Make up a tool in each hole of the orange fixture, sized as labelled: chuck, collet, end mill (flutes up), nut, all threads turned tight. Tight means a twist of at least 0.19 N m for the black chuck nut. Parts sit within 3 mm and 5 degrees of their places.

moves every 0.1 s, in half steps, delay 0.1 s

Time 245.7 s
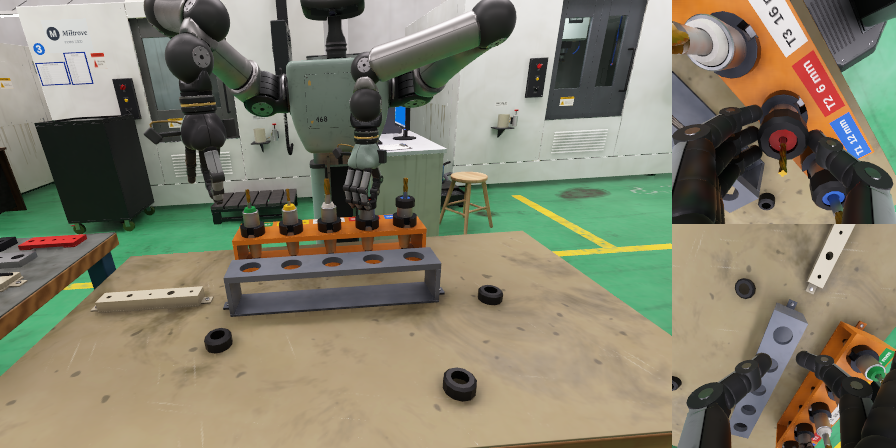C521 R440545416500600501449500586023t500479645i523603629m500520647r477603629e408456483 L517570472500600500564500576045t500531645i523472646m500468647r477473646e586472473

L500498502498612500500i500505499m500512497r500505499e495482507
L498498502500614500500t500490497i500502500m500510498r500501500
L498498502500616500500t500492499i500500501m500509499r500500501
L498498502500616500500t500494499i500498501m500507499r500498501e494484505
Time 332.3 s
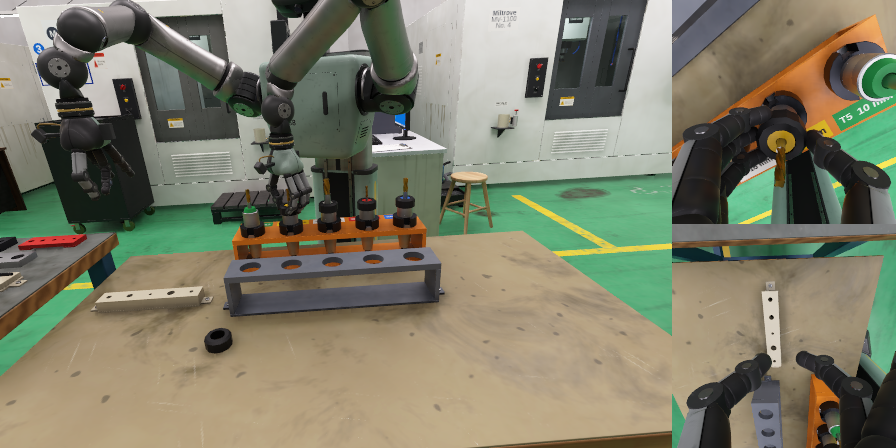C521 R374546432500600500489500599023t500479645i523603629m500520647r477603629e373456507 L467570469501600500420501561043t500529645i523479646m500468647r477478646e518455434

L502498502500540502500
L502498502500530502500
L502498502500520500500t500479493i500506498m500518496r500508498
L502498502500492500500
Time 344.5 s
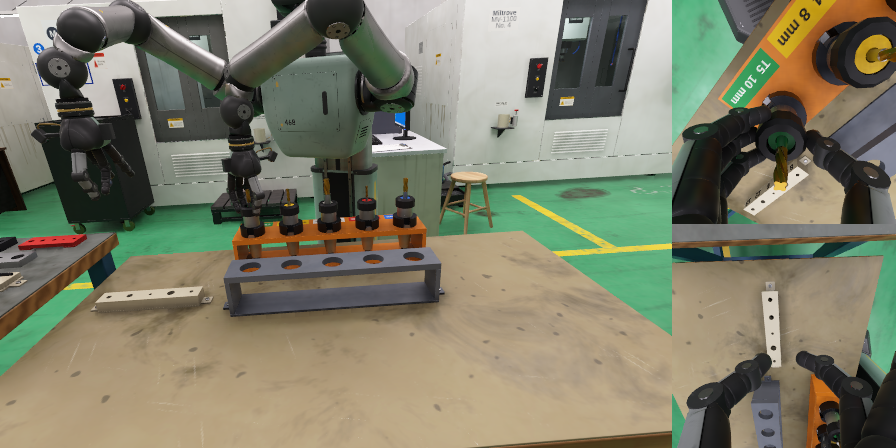C521 R374545433500600500489500599023t500479645i523603629m500520647r477603629e373456507 L443570467500600501565501424042t500528644i523479646m500468647r477477646e503467433

L502500500498550500500e495486511
L500502500498600500500
L500500500498618500500e492474519
L500500502500618500500
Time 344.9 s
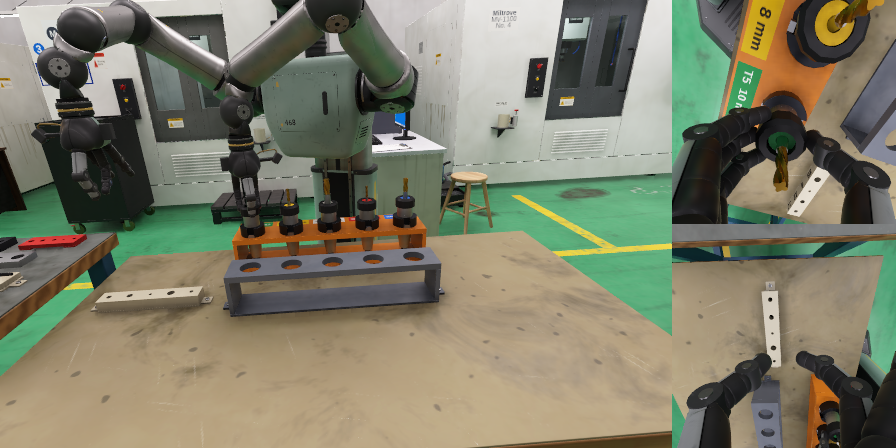C521 R374545433500600500489500599023t500479645i523603629m500520647r477603629e373456506 L443570467500600501524500403042t500528644i523479645m500468647r477477646e502465435

L498500502500620502500e492474521
L498500504498618502500
L500500504498620502500
L501500506498620500500e492476525
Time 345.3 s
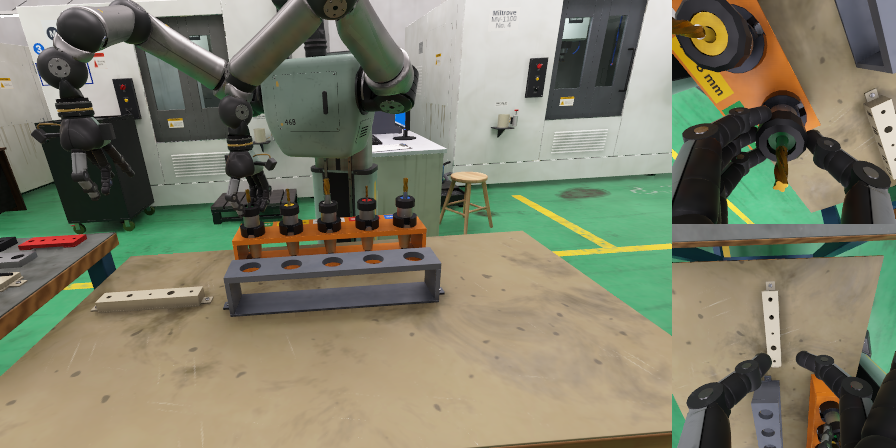C521 R374546432500600500489500599023t500479645i523603629m500520647r477603629e373456506 L442570467500600500439500421042t500528644i523479645m500469647r477477646e501459439

L501500506498618500500
L501500506500618502500e492476525
L501500506500618502500
L503500508500618502500
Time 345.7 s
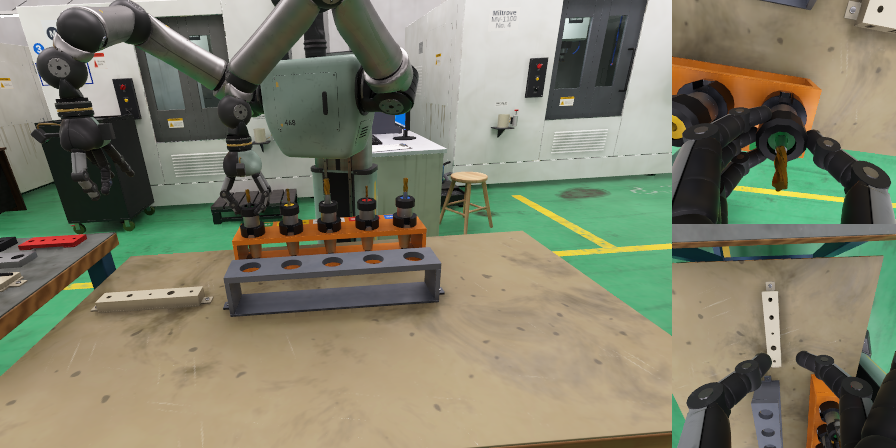C521 R374545432500600500489500599023t500479645i523603629m500520647r477603629e373456507 L442570467501600500400501498042t500528644i523479645m500469647r477477646e500453444

L503498508500618502500e495478527
L503498506500620502500e493476531
L503498506500618502500
L505498506500618502500
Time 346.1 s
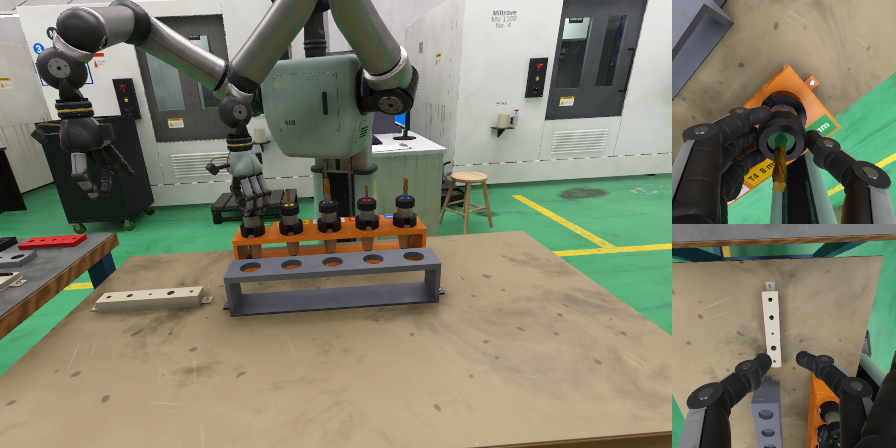C521 R374546432500600500489500599023t500479645i523603629m500520647r477603629e373456507 L442570468501600500436501577042t500528644i523479645m500468647r477477646e498447451

L505498506500620502500
L504498504500618502500e493480531
L504498504500618502500
L504498504500610502500
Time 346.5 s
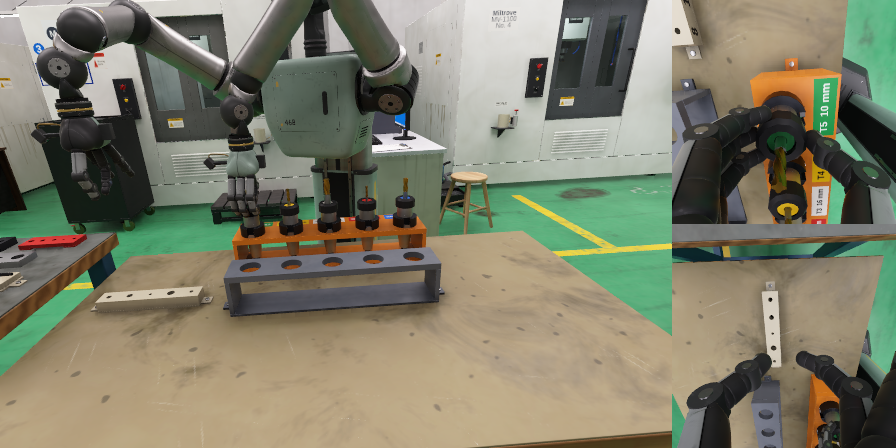C521 R374545432500600500489500599023t500479645i523603629m500520647r477603629e373456507 L443570468500600499520501598042t500528644i523479645m500468647r477477646e497443457

L502498504500570502500
L502498504500524500500
hold
hold
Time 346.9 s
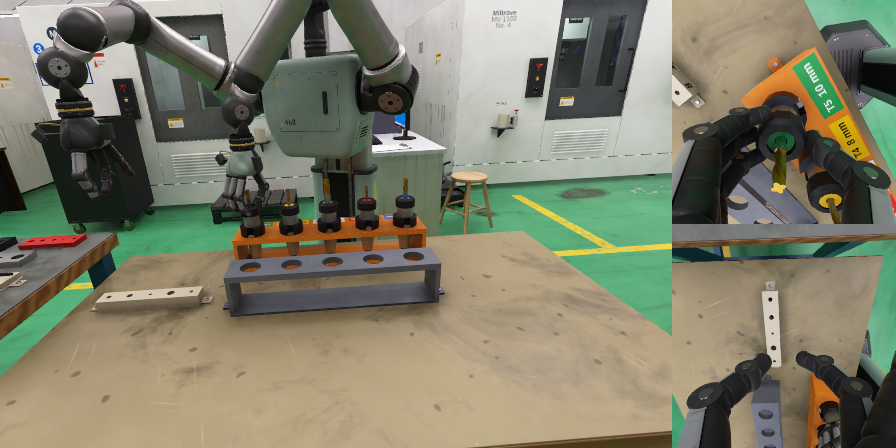C521 R374546432500600500489500599023t500479645i523603629m500520647r477603629e373456506 L443570468500600499558501581042t500528644i523479645m500468647r477477646e497440461

L500498502t500489497i500504499m500510498r500505499
L500496502t500499500i500500501m500501500r500501500
Lt500501500i500499500m500499500r500499500
L500496500500498500500
L500494500t500500499i500499500m500499500r500499500
L500494500500496500500t500501500i500498500
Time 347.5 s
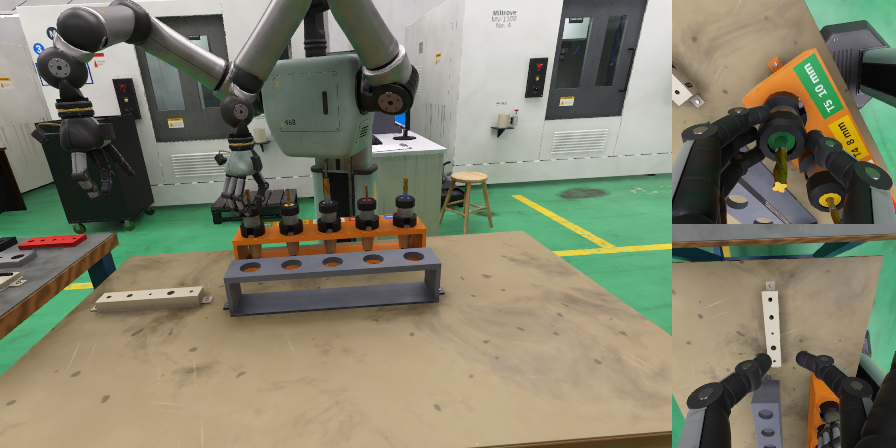C521 R374546433500600500489500599023t500479645i523603629m500520647r477603629e373456507 L443570468500600500558500582047t500531645i523478646m500467647r477475646e497440461

L500496500500492502500t500504500i500494500m500496500r500495500
L502498500500480502500t500509500i500487500m500492500r500488500
L504500500500444500500t500510500i500487501m500493500r500488500
L504500500502408500500t500505500m500497500r500493500e504516476
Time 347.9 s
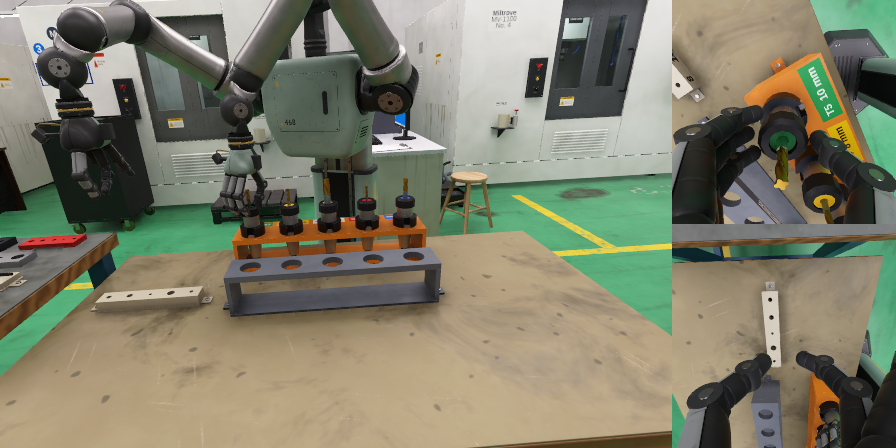C521 R374545433500600500489500599023t500479645i523603629m500520647r477603629e373456506 L442569468499600500547501588057t500536645i523469646m500462647r477467646e497440460

L502500500502392500500
L502498502500388500500i500498500m500502500
L504498502500388498500m500503500
L504498502502388500500e505522471
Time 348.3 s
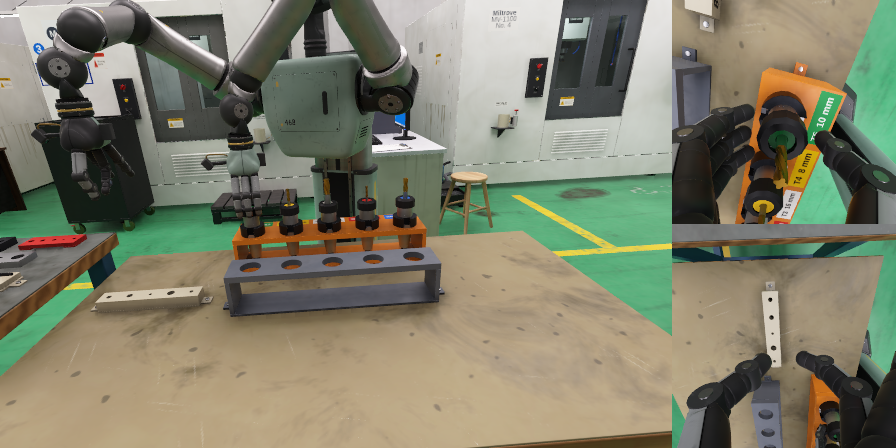C521 R374546432500600500489500599023t500479645i523603629m500520647r477603629e373456506 L442569468500600500468500595061t500540645i523463647m500461647r477463646e499444455

L504500502500388500500
L504500500500388500500
L502500502500388500500
L504500502502390500500e502522478
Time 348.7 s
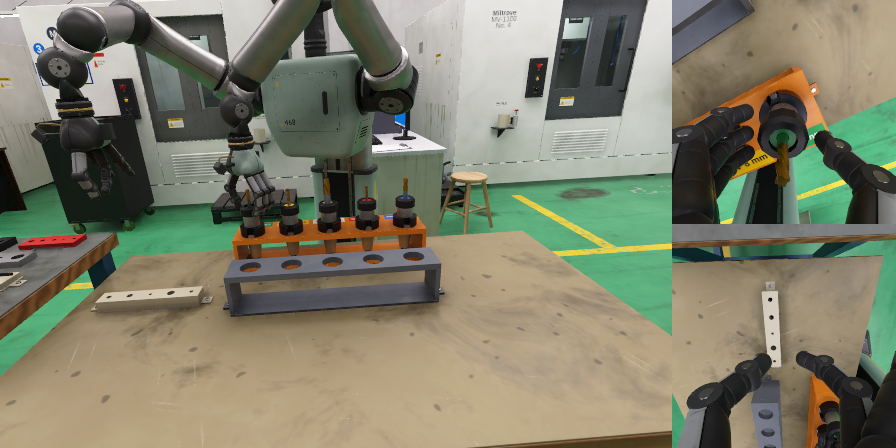C521 R374545433500600500489500599023t500479645i523603629m500520647r477603629e373456506 L442569468500600500408500538060t500540645i523463647m500462647r477463646e500449448

L504498500502388500500
L502498502500388500500
L502500502500388498500
L502500502500388498500e500524482
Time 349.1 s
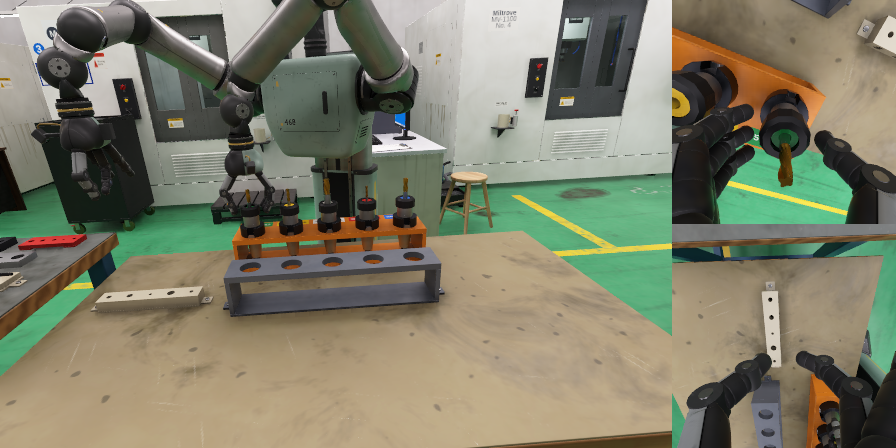C521 R374545433500600500489500599023t500479645i523603629m500520647r477603629e373456507 L443569468500600500410500456060t500540645i523463647m500462647r477463646e501454443

L502500500500390500500
L502498502500390500500
L504498502500390500500e502524482
L504500500500388500500
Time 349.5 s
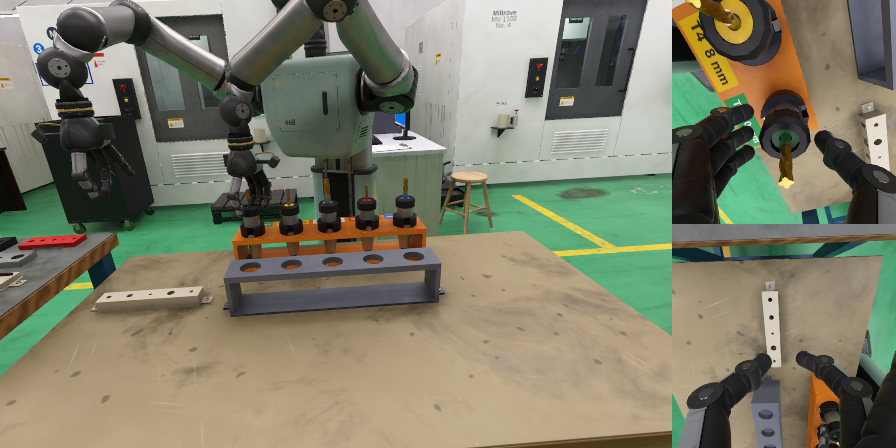C521 R374545433500600500489500599023t500479645i523603629m500520647r477603629e373456507 L442569468500600500473500404060t500540645i523463647m500462647r477463646e502460438

L502500502502388500500
L502500502502388500500e502526484
L504498500500388500500
L504498502500388498500
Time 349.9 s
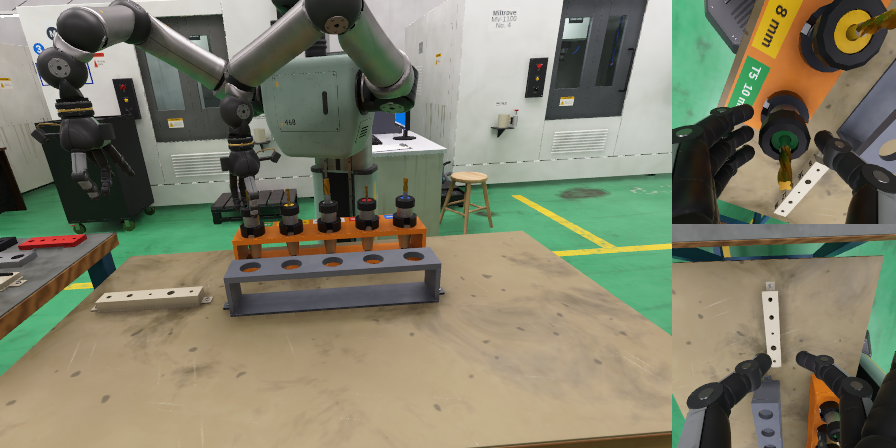C521 R374546432500600500489500599023t500479645i523603629m500520647r477603629e373456507 L442569468500600501555501416060t500540645i523463647m500462647r477463646e502465434

L502500502500390498500e499524488
L502500500500390500500
L502498500500390500500
L504500502500396500500e501520490
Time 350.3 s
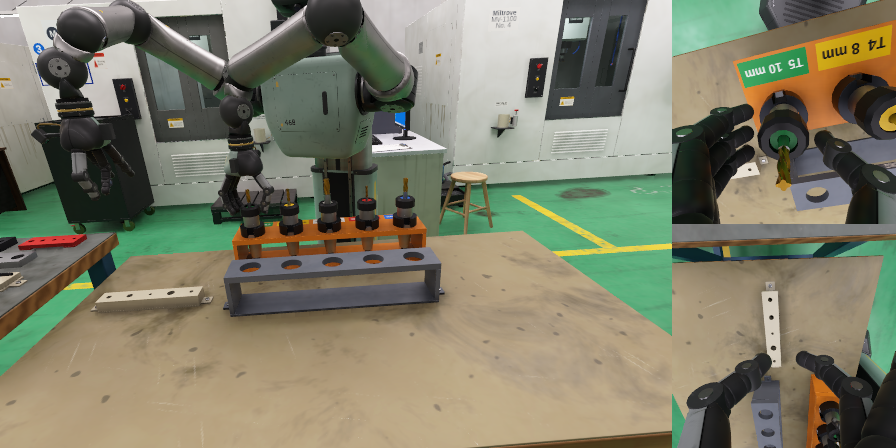C521 R374546433500600500489500599023t500479645i523603629m500520647r477603629e373456507 L442569468500600500599500485060t500540645i523463647m500462647r477463646e502470432

L504500502500434500500
L502498502500478500500
hold
hold
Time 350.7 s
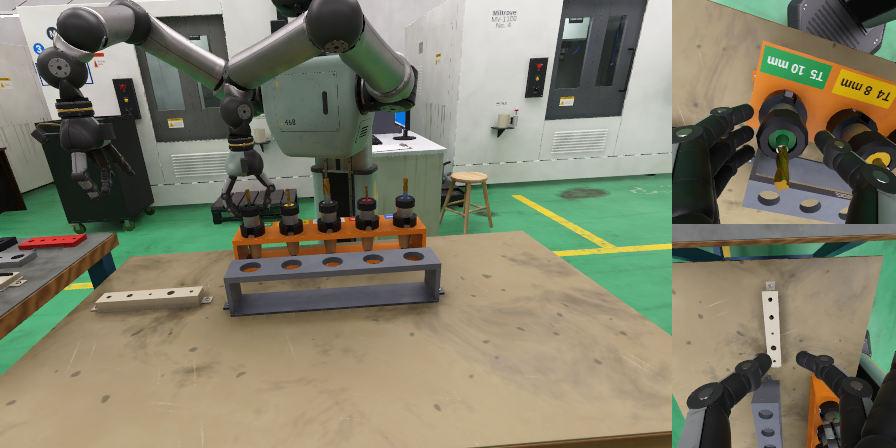C521 R374545433500600500489500599023t500479645i523603629m500520647r477603629e373456507 L443569468500600500597500525060t500540645i523463647m500462647r477463646e502473430

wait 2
Lt500497500i500504500m500504500r500503500
Lt500493500i500505500m500505500r500505500
Lt500495500i500505500m500505500
Lt500495500i500505500m500505500r500505500
L502498502500502500500t500495500i500505500m500505500r500504500
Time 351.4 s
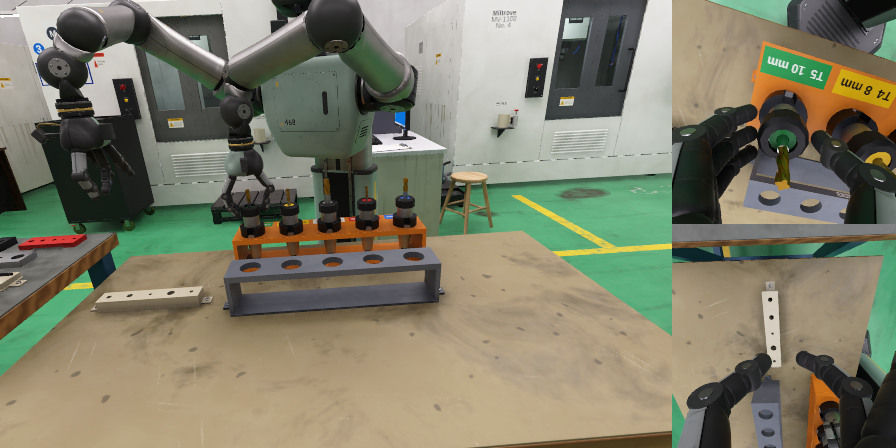C521 R374546433500600500489500599023t500479645i523603629m500520647r477603629e373456507 L442569468500600500597500524051t500535645i523467647m500467647r477467646e502473431

Lt500495500i500504500m500501500r500504500
L504500502500506500500t500496499i500502499m500503499r500501500
L504500502500516502500t500490497i500504498m500507498r500504499
L502498502500552502500t500486496i500506498m500510498r500506499
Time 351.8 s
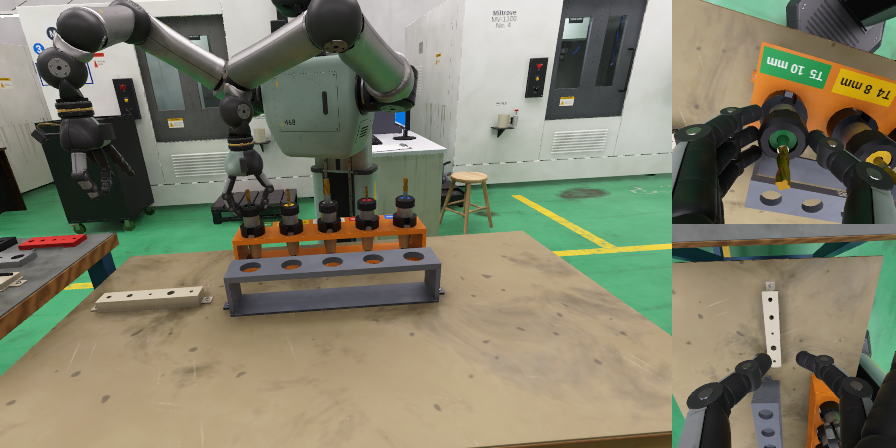C521 R374546433500600500489500599023t500479645i523603629m500520647r477603629e373456507 L442569468500600500598500522047t500532645i523471647m500468647r477471646e502473431

L502498502498592500500t500488497r500505499
L500498502498610500500t500487498i500505500m500512498r500505500e497474512
L500498502500612500500t500489498i500503500r500502500
L500498502500612500500t500490498i500501500m500510498
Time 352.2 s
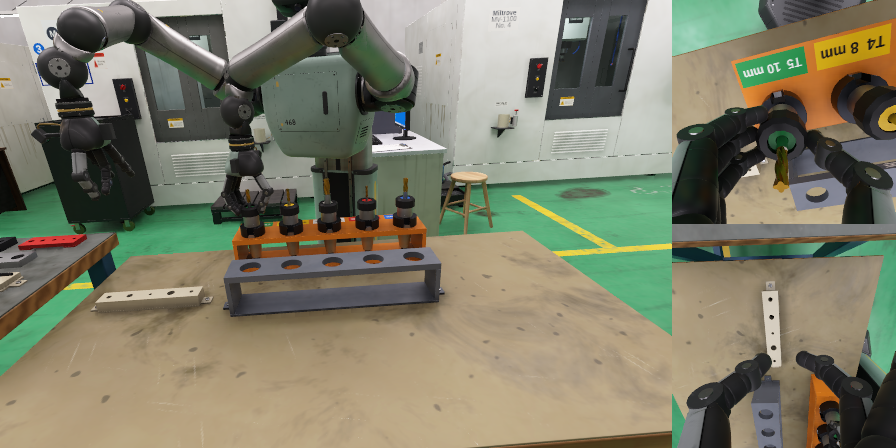C521 R374545432500600500489500599023t500479645i523603629m500520647r477603629e373456507 L443570468500600500597500474044t500530644i523476645m500468647r477476645e502470432

L500498504500610500500t500493498i500499500m500508499r500499500e499476514
L502498504500610502500t500495499i500498501m500507499r500498500
L502498504500612500500t500496499r500497500
L502498504500612500500i500498500m500506499e496474517
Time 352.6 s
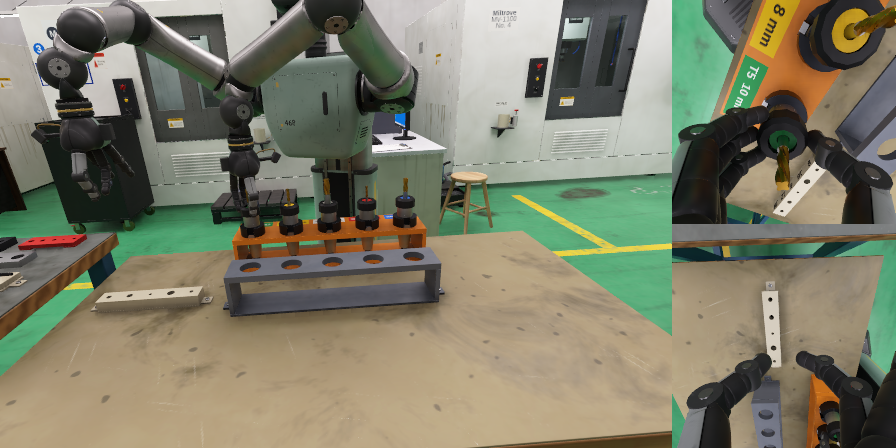C521 R374546432500600500489500599023t500479645i523603629m500520647r477603629e373456507 L443570467500600500535500407045t500531645i523476645m500468647r477476646e502464435

L503498506500612500500t500496499i500499500m500507499
L504498504500614500500t500494499
L504498504500612500500t500492499i500501500m500507499r500501500e498476518
L502498504500612502500t500490498m500507499r500502500
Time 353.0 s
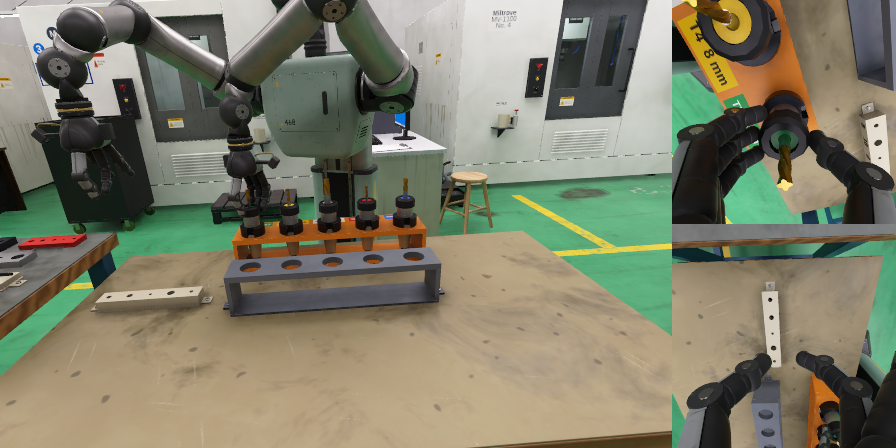C521 R374546433500600500489500599023t500479645i523603629m500520647r477603629e373456507 L442570468501600500453500412045t500532645i523475646m500469647r477474646e501459439

L502498504500612502500
L504498504500612500500t500491498e496474522
L504496504498612500500t500492498
L504496504498612502500t500493499m500507499r500499500
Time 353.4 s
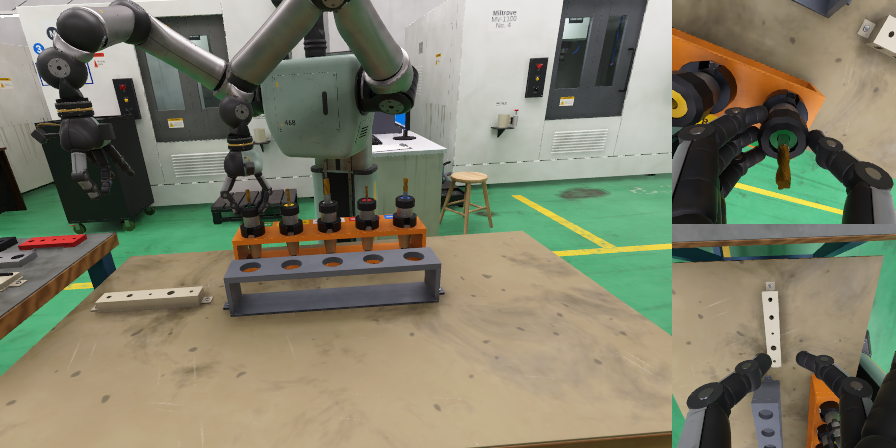C521 R374546432500600500489500599023t500479645i523603629m500520647r477603629e373456507 L442570468501600500403501476045t500531645i523476646m500469647r477475646e501453443

L504498502500612502500t500494499i500499500m500506499
L502498502500612500500e494478525
L502498502498612500500t500495499
L502498502498612502500
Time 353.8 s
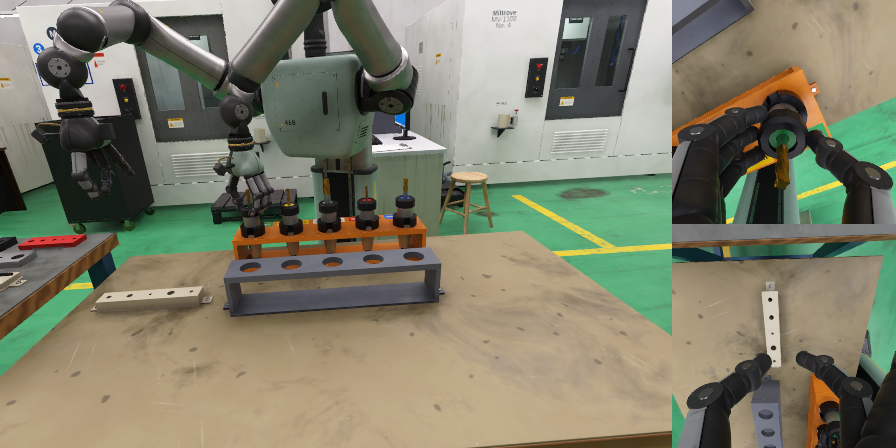C521 R374545432500600500489500599023t500479645i523603629m500520647r477603629e373456507 L443570468500600500418500557045t500531645i523475646m500468647r477475646e499448449

L502496500500610502500e495480527
L502498500500610500500
L500498500498614500500
L500496502498612502500
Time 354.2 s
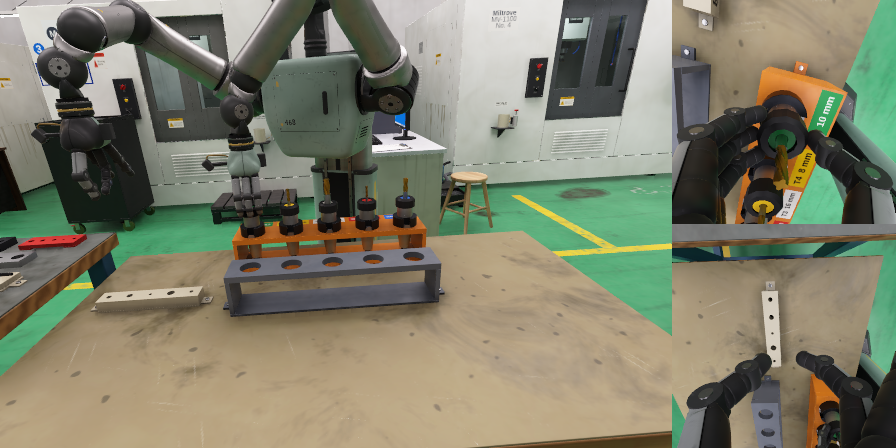C521 R374545433500600500489500599023t500479645i523603629m500520647r477603629e373456506 L443570468500600500488500599045t500531645i523475646m500468647r477474646e498444455

L500496502500604502500e493484529
L502498500500564500500
hold
L504498500500504500500
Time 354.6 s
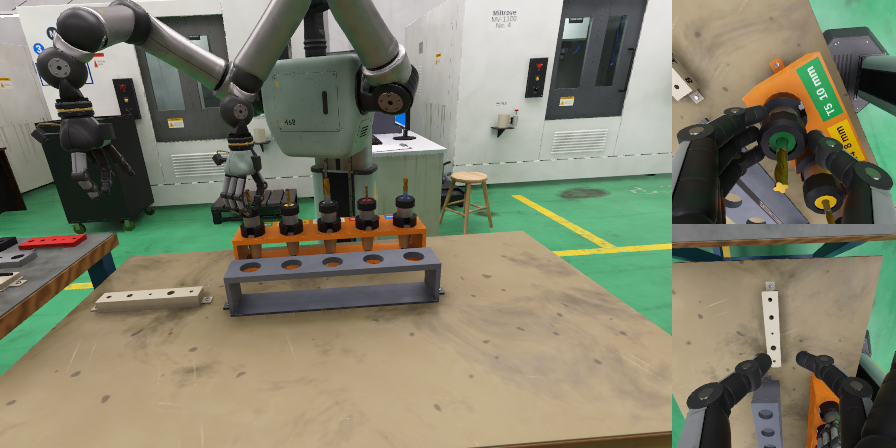C521 R374545433500600500489500599023t500479645i523603629m500520647r477603629e373456506 L442570468500600500555500583045t500531645i523475646m500469647r477474646e496440461

hold
hold
L502498500500498500500t500496499m500505499
Lt500499500m500502500
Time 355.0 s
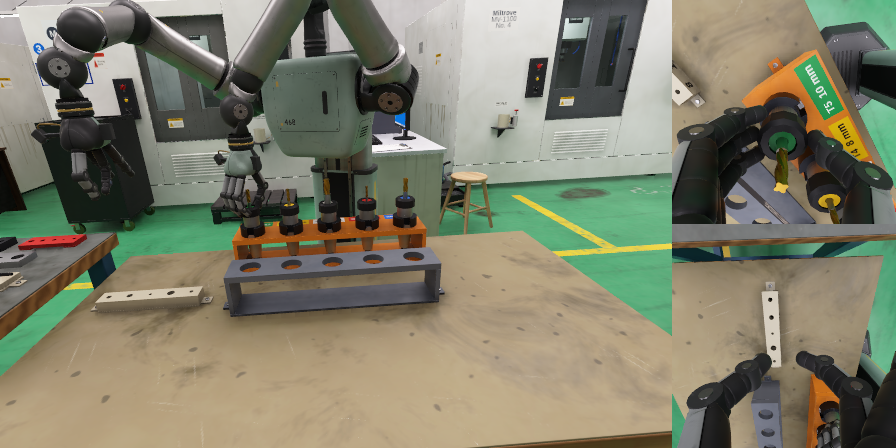C521 R374546433500600500489500599023t500479645i523603629m500520647r477603629e373456506 L443570468500600500557500582045t500531645i523475646m500469647r477474646e497440461

L504498500500494500500t500501500m500499500
L504498500500482500500i500499500r500499500
L502498500500446500500i500498500m500499500r500498500
L502498502500408500500t500501500i500498500m500499500
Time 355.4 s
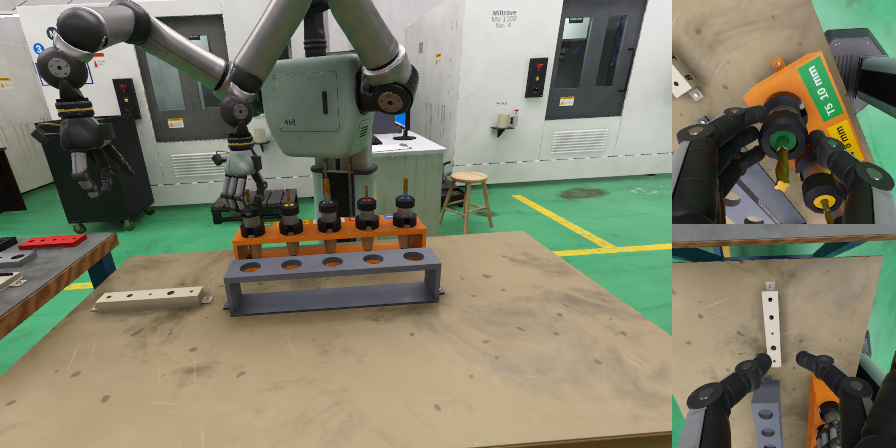C521 R374546433500600500489500599023t500479645i523603629m500520647r477603629e373456506 L443570468500600500551500586048t500533645i523475646m500467647r477474646e497440461

L504500502502390500500t500503500i500496500m500497500r500496500
L504500502502388500500t500507500i500491501m500494500r500492501e507520469
L504500502500388500500t500506500i500491501r500491501
L502498502500388500500t500504500
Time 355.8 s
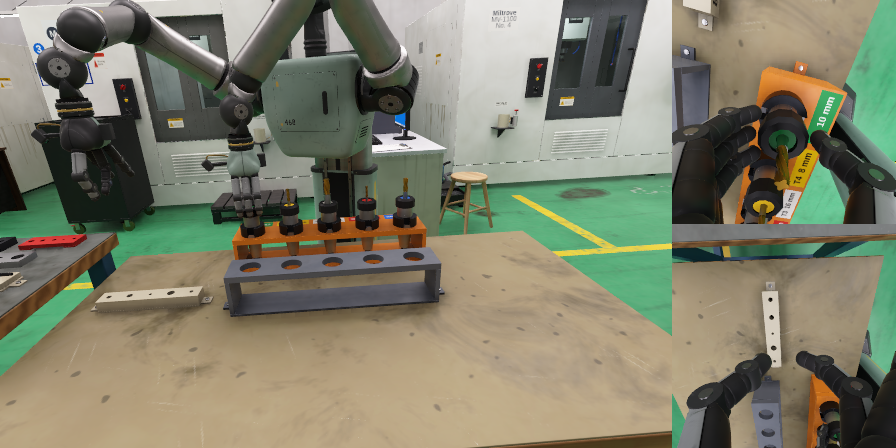C521 R374546432500600500489500599023t500479645i523603629m500520647r477603629e373456506 L443570468500600500467500595055t500537645i523468646m500464647r477468646e499444454

L502498502500388500500i500496500m500500499
L504500500500388500500e504522476
L504500502500388500500r500499500
L502500502502388500500
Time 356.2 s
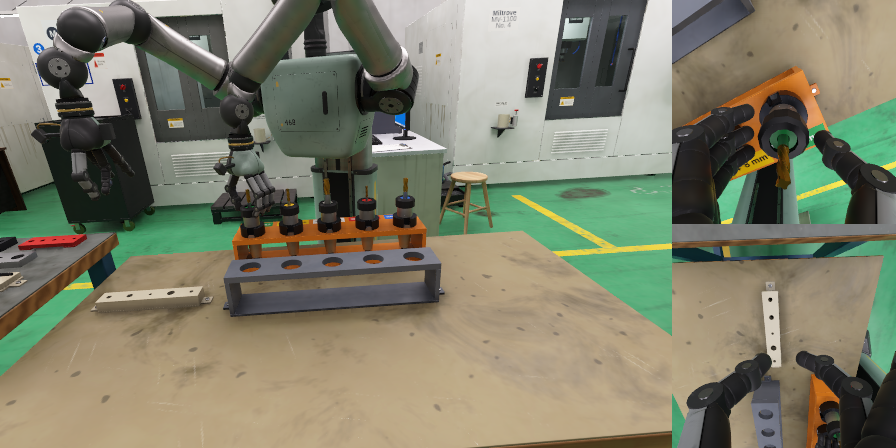C521 R374546432500600500489500599023t500479645i523603629m500520647r477603629e373456507 L443570468500600500407500538059t500539645i523463647m500463646r477463647e500449448

L502498502502390500500e504526476
L502498502500390498500
L502500502500388498500
L502500502500386500500e504526478
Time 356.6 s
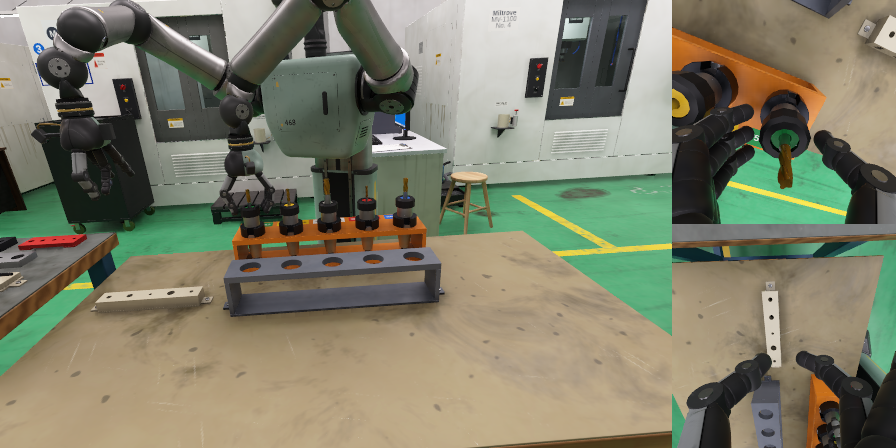C521 R374546433500600500489500599023t500479645i523603629m500520647r477603629e373456507 L443570468501600500410501456059t500539645i523463647m500463646r477463647e501454443

L504500500500388500500
L504498500500390500500
L502498502500388500500e502524482
L502500502500388500500
